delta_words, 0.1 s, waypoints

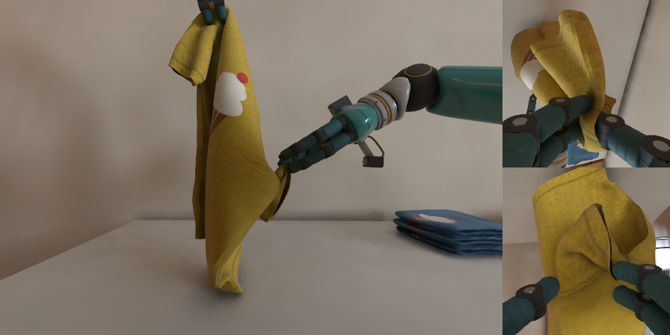R 63 -12 334, -87 50 1, -1 -1 -100, 44, tips 0 -31 145, 12 30 146, -12 30 147. L -61 -253 330, 20 92 34, -6 -34 94, 0, tips 0 7 145, 12 -3 146, -12 -5 147. Base. Head 0 0. Camera 990, 0 0 100, 100 0 0

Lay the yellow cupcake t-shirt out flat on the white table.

R right 90 up 10 open 12t500494500i500506500m500506500 L up 1 away 1t500469479i500524486m500526485 B500500500 E499501
